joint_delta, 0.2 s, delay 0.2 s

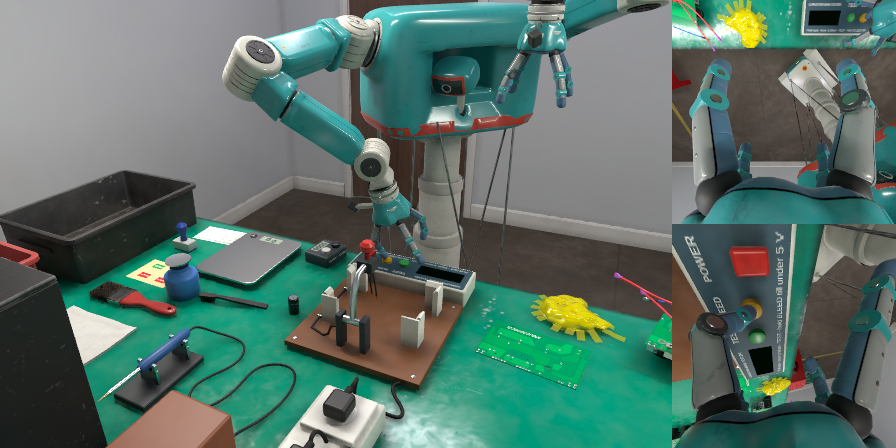R joints 65 71 -101 121 -104 37 153, 327 -254 82, 0 33 -94, -1 94 33, 79, tips 0 -46 123, 95 0 109, 0 47 123, -95 0 109. L joints 106 21 -71 78 -74 95 -10, 417 -35 402, 0 0 -100, 0 -100 0, 126, tips 0 73 123, 73 0 123, 0 -73 123, -73 0 123. Torso joints 509. Camera 1237 -655 592, -88 24 -42, 28 96 -3

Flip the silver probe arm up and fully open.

R559603505572416511509476t500514499i500500499m500484498r500500499 L501499500498501501499500
